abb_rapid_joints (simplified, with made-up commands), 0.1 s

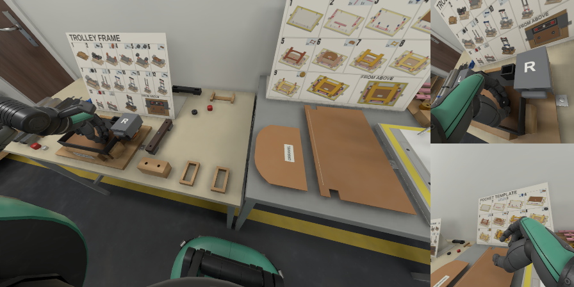R joints 3 40 40 117 108 -63 4, 470 -324 988, 26 84 -48, 90 -2 44, 17, tips 15 24 124, 15 69 126, 7 43 74, -10 40 66, -21 39 60. L joints -39 55 56 129 48 -74 42, 389 498 825, -1 0 -100, -84 -54 0, 16, tips 16 -33 123, 24 -65 124, 6 -62 124, -10 -43 56, -22 -42 51. Torso joints 158. Base. Head 14 40. Camera 183 21 1188, 57 19 -80, 24 -97 -6
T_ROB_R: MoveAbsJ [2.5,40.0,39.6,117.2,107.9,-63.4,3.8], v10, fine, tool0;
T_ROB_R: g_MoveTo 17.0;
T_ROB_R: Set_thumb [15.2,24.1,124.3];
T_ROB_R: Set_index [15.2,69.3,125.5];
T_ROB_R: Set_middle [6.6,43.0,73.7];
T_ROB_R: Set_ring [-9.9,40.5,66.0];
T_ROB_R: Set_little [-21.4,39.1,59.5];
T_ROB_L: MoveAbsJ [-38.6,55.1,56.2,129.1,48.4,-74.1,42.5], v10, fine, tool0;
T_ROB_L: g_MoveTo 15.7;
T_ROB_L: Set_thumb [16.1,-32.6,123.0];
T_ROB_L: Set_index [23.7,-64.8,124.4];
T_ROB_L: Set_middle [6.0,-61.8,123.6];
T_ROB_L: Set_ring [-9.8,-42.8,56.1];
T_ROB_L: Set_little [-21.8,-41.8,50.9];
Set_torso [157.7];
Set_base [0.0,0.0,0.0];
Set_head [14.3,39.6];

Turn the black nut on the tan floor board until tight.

T_ROB_R: MoveAbsJ [2.6,40.2,39.6,117.1,107.9,-63.4,3.9], v10, fine, tool0;
T_ROB_R: g_MoveTo 16.8;
T_ROB_R: Set_thumb [15.2,24.0,124.3];
T_ROB_R: Set_index [15.0,69.2,125.1];
T_ROB_R: Set_middle [6.5,43.4,73.9];
T_ROB_R: Set_little [-20.9,39.2,59.3];
T_ROB_L: MoveAbsJ [-40.2,54.8,58.1,127.9,52.9,-70.6,35.2], v80, fine, tool0;
T_ROB_L: g_MoveTo 0.6;
T_ROB_L: Set_thumb [19.1,-64.5,107.2];
T_ROB_L: Set_index [21.4,-49.2,119.2];
T_ROB_L: Set_middle [5.6,-49.5,117.5];
T_ROB_L: Set_ring [-9.9,-42.8,56.6];
T_ROB_L: Set_little [-21.6,-41.6,51.4];
Set_base [0.0,-0.2,0.0];
